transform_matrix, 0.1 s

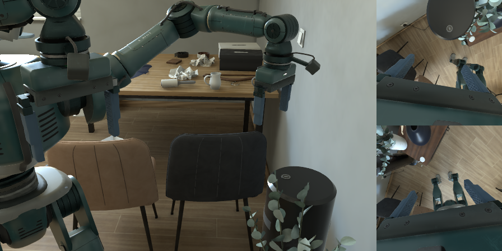R 416 15 1240, 0 0 -100, 0 -100 0, 110. L 402 529 1136, -1 0 -100, 8 -100 0, 110. Camera 881 -168 1481, -68 59 -42, 66 75 0
right matrix: 1.000 0.001 0.001 0.416 0.001 -1.000 0.000 0.015 0.001 0.000 -1.000 1.240; gripper: 0.110
left matrix: 0.996 0.084 -0.014 0.402 0.084 -0.996 0.004 0.529 -0.013 -0.005 -1.000 1.136; gripper: 0.110

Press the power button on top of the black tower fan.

right matrix: 1.000 0.001 0.000 0.416 0.001 -1.000 0.000 0.015 0.000 0.000 -1.000 1.240
left matrix: 0.992 0.127 -0.008 0.439 0.127 -0.992 0.010 0.554 -0.007 -0.011 -1.000 1.104
